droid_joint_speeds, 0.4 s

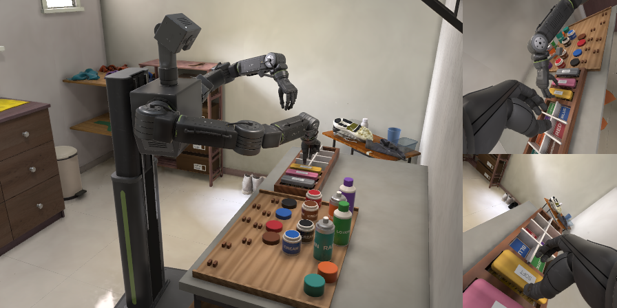R joints 81 -7 -87 54 95 -53 -25, 540 196 104, 0 1 -100, 16 99 1, 47, tips 12 9 105, 20 69 105, 6 69 106, -8 34 56, -18 33 50. L joints 141 87 -122 115 -69 70 163, 429 332 273, 0 -1 -100, -71 71 -1, 15, tips 13 -25 105, 20 -53 105, 5 -54 105, -9 -34 55, -18 -33 50. Torso joints 682. Base. Camera 622 -1353 734, -23 90 -37, 97 24 0

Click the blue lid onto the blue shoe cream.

[0.00, 0.00, -0.01, 0.00, 0.01, 0.00, 0.00, 0.42, 0.000, 0.000, 0.000, 0.000, 0.000, 0.000, 0.000, 0.000, 0.000, 0.000, 0.000, 0.000, 0.000, 0.000, 0.000, 0.00, 0.00, 0.00, 0.00, 0.00, 0.00, 0.00, 0.81, 0.000, 0.000, 0.000, 0.000, 0.000, 0.000, 0.000, 0.000, 0.000, 0.000, 0.000, 0.000, 0.000, 0.000, 0.000, 0.000, 0.000, 0.000, 0.000]
